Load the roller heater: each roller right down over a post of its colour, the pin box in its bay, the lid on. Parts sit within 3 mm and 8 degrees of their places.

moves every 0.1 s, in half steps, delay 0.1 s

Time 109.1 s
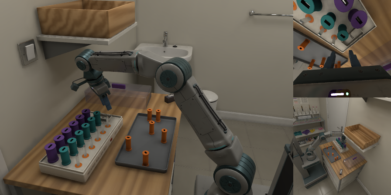C527 R460624469523596515449499586038e525564420

R601520537493532513500
R600522539493534515500
R600522541495534515500
R598522541497534516500
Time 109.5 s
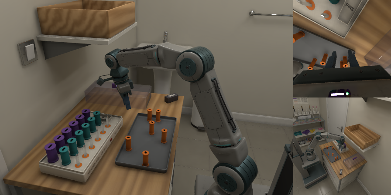C527 R481629477515599506471499596034e540556420

R587520537497534516500
R574520530497532516500
R553516522500528512500
R534512515500522510500
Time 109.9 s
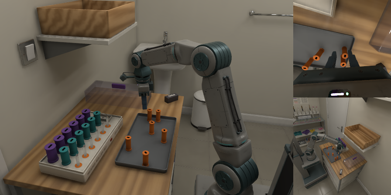C527 R500633485504600501495499600034e551552418

R517506507499512506500
R507504503500504502500
hold
hold
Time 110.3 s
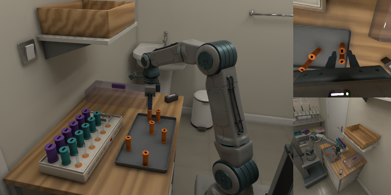C527 R505635487499600500505500600034e553551418

R498510500
R498524500
R498538500
R500540500
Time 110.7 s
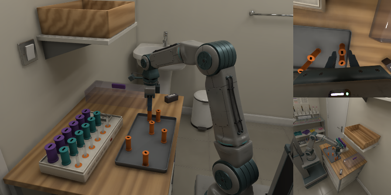C527 R504637487499600500505500600034e553552419

R500532498
R500520500
hold
hold
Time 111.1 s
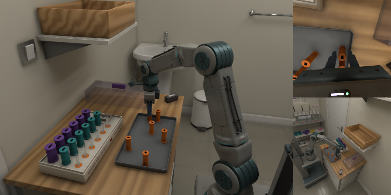C527 R504644487499600500505500600034e552553420

hold
R500500500500500500486
hold
hold
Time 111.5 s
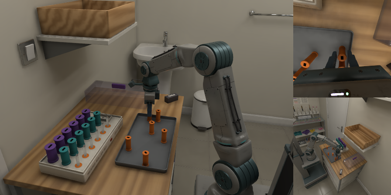C527 R504645487499600500505500600024e552553420

hold
R500488500
R500466500500500500494
R492448488
R478442467
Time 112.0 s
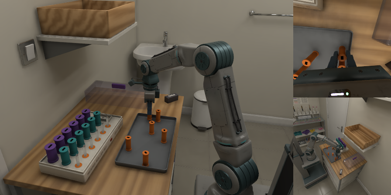C527 R504642487499600500505500600024e552552420

R461448446500494500500
R450462432500484500500
R445474427500476500500
R443480422498468500500
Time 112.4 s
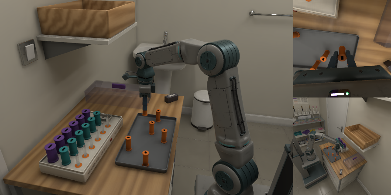C527 R497631477499600501500499600024e553550413

R443484422498464500500
R443484422500464500500
R443484422500464500500
R444484420500464500500
